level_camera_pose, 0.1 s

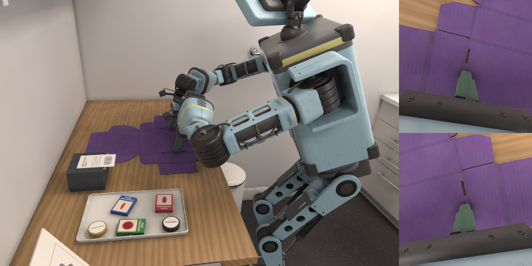R -106 590 1231, -30 95 -5, -18 0 98, 0. L -70 591 1023, -31 95 -5, -17 -1 99, 0. Base. Camera 1409, 2 45 89, 100 -4 0
R473647558470595495482500598000 L482648506469595495483499599000 B500500500

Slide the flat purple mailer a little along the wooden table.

R473649558470595495482500598000 L482650506469595496483499599000
